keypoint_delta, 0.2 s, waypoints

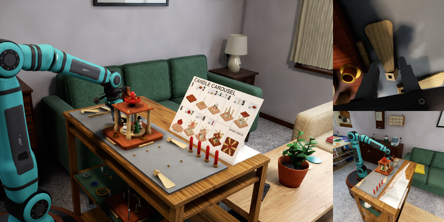R -228 635 1471, 12 99 10, -63 0 77, 32. Base. Camera 675, 1 36 93, 100 -4 0

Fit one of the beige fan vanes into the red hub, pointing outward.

R502512501 B500500500
